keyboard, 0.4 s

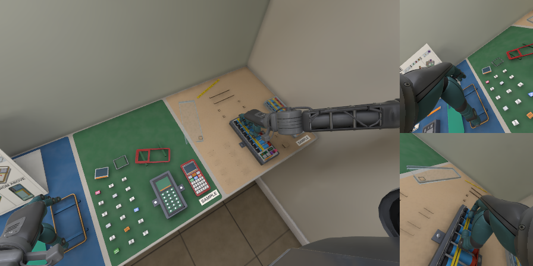R 245 643 387, 0 100 1, -53 -1 85, 20, tips 16 23 106, 17 72 107, 6 43 72, -10 41 64. L -318 519 23, -1 100 0, 51 0 -86, 96, tips 15 12 123, 21 -106 124, 4 -106 125, -13 -107 122. Base. Camera 1499, 6 87 49, 100 -7 0

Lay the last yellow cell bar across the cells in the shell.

R> a64 f1 w74 q6 x7 thumb 1 4 1 index 1 -4 1 middle 0 0 4 ring 0 0 4
